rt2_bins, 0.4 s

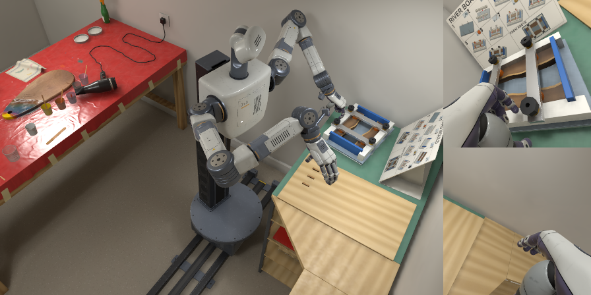R 550 -74 1222, 0 0 -100, 100 0 0, 96, tips 15 -12 123, 21 106 124, 4 106 125, -13 107 122, -28 104 102. L 280 492 942, 0 0 -100, -90 -44 0, 29, tips 15 -17 124, 14 -77 125, 6 -44 74, -10 -40 66, -21 -39 59. Base. Camera 934 -936 2296, -49 46 -74, 68 73 1

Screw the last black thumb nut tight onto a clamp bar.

0 128 128 128 128 128 128 0 128 128 128 128 128 128 128 128 128 128 128 128 128 128 128 148 116 128 128 128 128 179 128 128 128 128 128 128 128 128 128 128 128 128 128 128 128 128 128 128
